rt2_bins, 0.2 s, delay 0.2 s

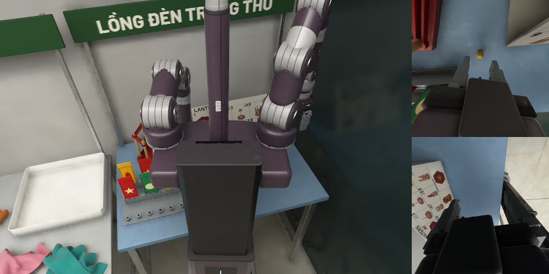R 260 -311 379, 0 0 -100, -93 -38 0, 94. L 344 164 41, -1 0 -100, 0 -100 0, 44. Base. Camera -637 -10 1140, 72 6 -69, 4 -100 -5

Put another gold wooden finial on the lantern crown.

0 128 128 128 128 128 128 0 128 128 124 128 128 128 137 128 128 128
